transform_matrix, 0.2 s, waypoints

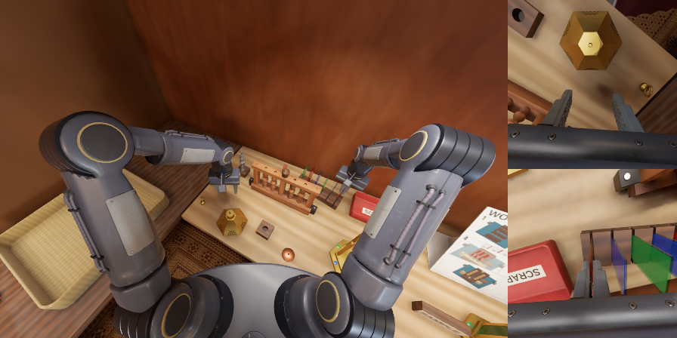R 475 -400 109, -1 1 -100, 64 77 0, 2. L 442 108 161, 0 0 -100, 0 100 0, 55. Base. Head 0 50. Camera 49 -1 769, 64 0 -77, 0 -100 0
right matrix: -0.769 0.639 -0.008 0.475 0.639 0.769 0.007 -0.400 0.010 0.000 -1.000 0.109; gripper: 0.002
left matrix: -1.000 -0.001 -0.004 0.442 -0.001 1.000 0.002 0.108 0.004 0.002 -1.000 0.161; gripper: 0.055
base: 0.000 0.000 0.000
head: 0.000 0.871

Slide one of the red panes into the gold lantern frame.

right matrix: -0.769 0.639 -0.006 0.475 0.639 0.769 0.006 -0.399 0.009 0.001 -1.000 0.150; gripper: 0.000
